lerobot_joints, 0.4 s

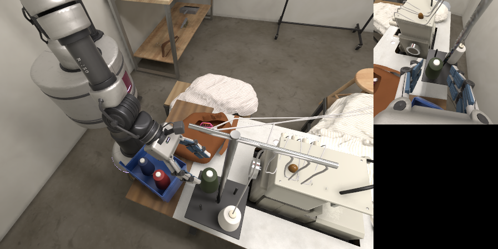R joints 32 47 113 -46 -30 -160, 580 -232 287, 71 -2 -70, -3 -100 0, 71. Torso joints 216. Camera 667 -420 810, -26 50 -83, 93 36 -8
{"j1.pos": 31.6, "j2.pos": 47.4, "j3.pos": 112.8, "j4.pos": -45.9, "j5.pos": -29.6, "j6.pos": -160.1, "grip.pos": 59, "t1.pos": 216.3}

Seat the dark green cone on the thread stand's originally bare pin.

{"j1.pos": 36.4, "j2.pos": 35.7, "j3.pos": 125.0, "j4.pos": -52.2, "j5.pos": -30.7, "j6.pos": -158.1, "grip.pos": 83, "t1.pos": 216.3}
